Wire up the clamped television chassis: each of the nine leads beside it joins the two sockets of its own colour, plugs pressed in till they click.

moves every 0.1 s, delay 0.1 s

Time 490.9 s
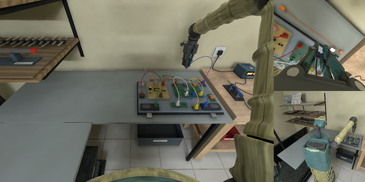C543 R594616448501600492596501529015e590504345 E488542

R500520470478517497500e449522526
R500533476480515499500e456535530
R499539485486510500500e463538527
R497537494e469531520
R498530497e480522513
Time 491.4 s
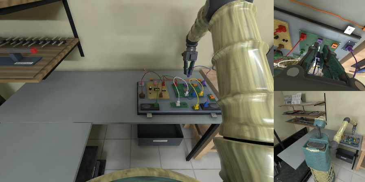C543 R595628434499591458600501500015e565516357 E488542

R498523498e493514508
R499514499
hold
hold
hold
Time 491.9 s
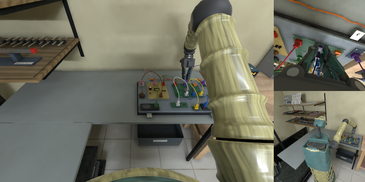C543 R595639433499590457600501499015e560523361 E488542

R499499500
hold
hold
hold
hold
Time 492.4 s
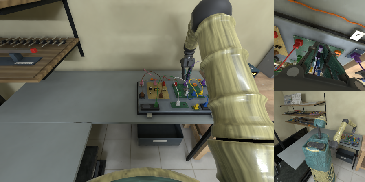C543 R595638433499590457600501500015e560523362 E488542

hold
R500501499
R500503499500500499500
R500504500
R499505500
R499505500
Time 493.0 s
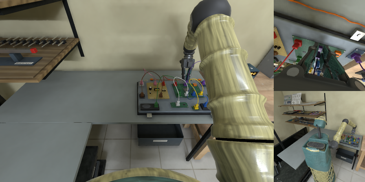C543 R595640433500590457600500500015e560524362 E488542

R500505499
R500505499
R499506499
R499507499
R500509499
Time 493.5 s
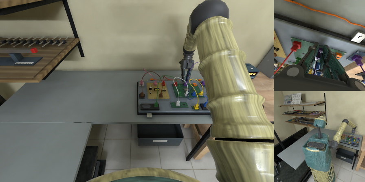C543 R595642434500590457600500500015e560525363 E488542

R500511499
R500513499
R500513499
R500513499
R500501501500500500500
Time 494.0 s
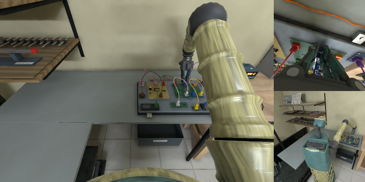C543 R595643434500590456600500500015e560528364 E488542

R500500500501500500500
hold
hold
hold
hold
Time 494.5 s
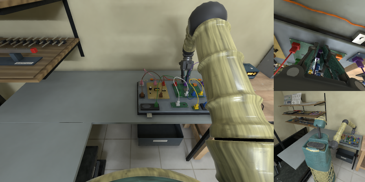C543 R595643434500590456600500500015e559527364 E488542

R500500499501501500500
hold
R499500499501500500500
hold
hold
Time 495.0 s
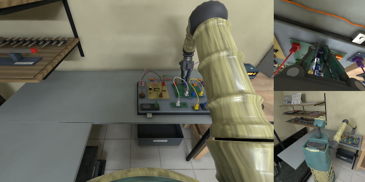C543 R595643433500590457600500499015e559526363 E488542

R499501499500500500510
R500501499500500500508
hold
hold
R499491503504500500500
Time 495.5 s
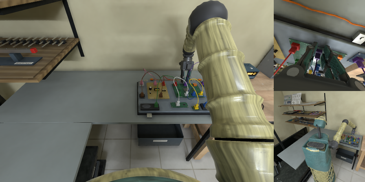C543 R595644433500590457600500499023e559526363 E488542

R499479509509500500500
R499469514516500500500
R499467516523500500500e494454475
R499464518527500500500e489451471
R498460520528500500500
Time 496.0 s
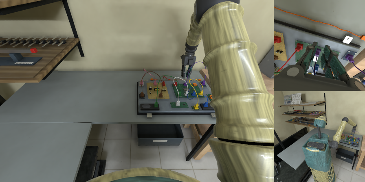C543 R595633439500598479600500499023e558512356 E488542

R495453520523499500500
R490445516513497500500
R482442512508492500517
R474444507510483501500
R466455503514477503500
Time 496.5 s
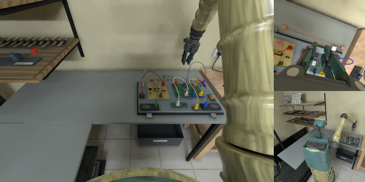C543 R591607448499599513600500506029e555491341 E488542

R460473503516476504500e530474470
R457493506515476506500
R457507507514475507500
R461516506513475509500
R465520504513475511500
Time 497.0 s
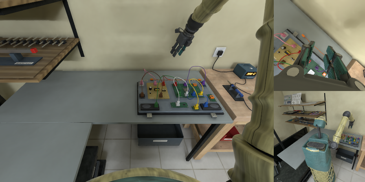C543 R569595451480591535587500549040e572480328 E488542

R470525503512475512500
R475530504511475513500e567547515
R479536504510474514500e559557521
R482539503509475515500e557569523
R487542502507475515500e546573525
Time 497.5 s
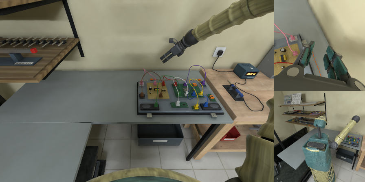C543 R553609454445575535555501584040e606500334 E488542

R493545502506476515500e522567529
R492546503504478516500e498559534
R488546502503479515500e480555538
R485542501502481513500e474552535
R483537500501484511500
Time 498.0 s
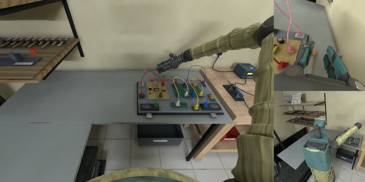C543 R546632455416553511514501599040e612533351 E488542

R485531500500489508500
R487524499500494504500
R490515498500498502500
hold
R499500499
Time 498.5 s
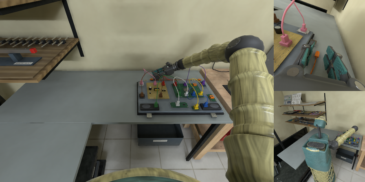C543 R539647455409542495495501600040e604552361 E488542

hold
hold
hold
hold
hold
hold
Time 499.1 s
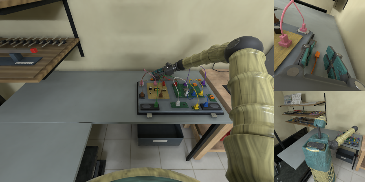C543 R539648455409542496496501600040e604552361 E488542

hold
R499500500
R498501500
R496503499501500500490
R496504499
R496504499500500500486
R496504500
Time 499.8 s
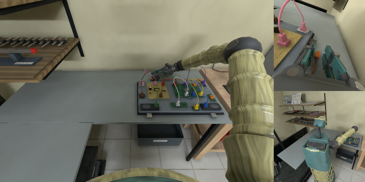C543 R538649455409542496496500600027e604553361 E488542

R496504500
R496504499
R496504499
R496504499
R497504500
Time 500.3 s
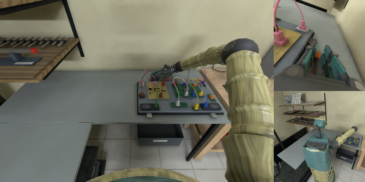C543 R536652455409542496496501600024e602555362 E488542

R500500500
hold
hold
hold
hold
hold
